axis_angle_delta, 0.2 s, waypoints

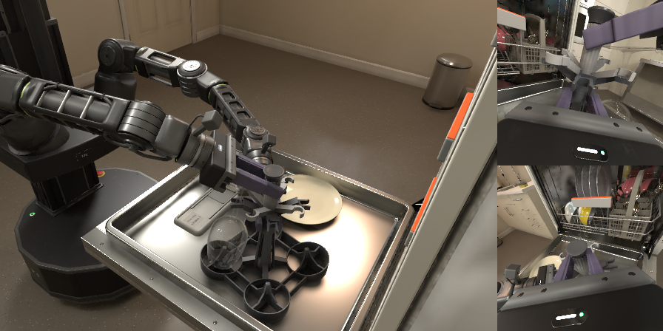R 848 -94 236, 71 52 -48, 59 -81 0, 28. L 848 -99 138, 64 -76 -11, -77 -64 0, 30. Camera 1095 -576 688, -43 67 -60, 83 56 4

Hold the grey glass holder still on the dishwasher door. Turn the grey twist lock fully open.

right position: -0.1 0.2 -0.1; rotation: -0.01 0.07 1.00 1.1; gripper: 3.9
left position: -0.1 0.0 0.0; rotation: 0.03 0.10 -0.99 0.5; gripper: 4.2
